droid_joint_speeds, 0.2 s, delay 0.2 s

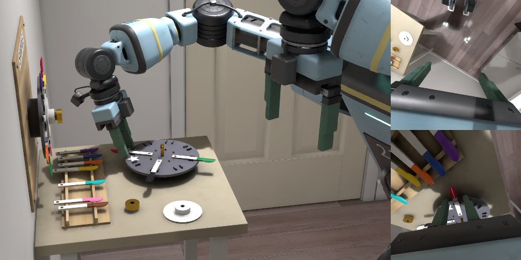R joints -30 115 52 75 117 -91 -132, 496 -501 44, -21 21 -96, -69 -72 0, 34. L joints 159 16 -87 80 -58 107 -111, 475 53 322, 0 0 -100, 0 100 0, 110. Torso joints 301. Base. Camera 1056 701 735, -47 -76 -44, -85 53 0

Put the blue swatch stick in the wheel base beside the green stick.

[0.17, -0.06, 0.12, -0.08, 0.09, -0.16, 0.66, 0.69, 0.00, -0.01, 0.00, -0.01, 0.00, 0.00, 0.00, 0.00, 0.000, 0.000, 0.000, 0.00]
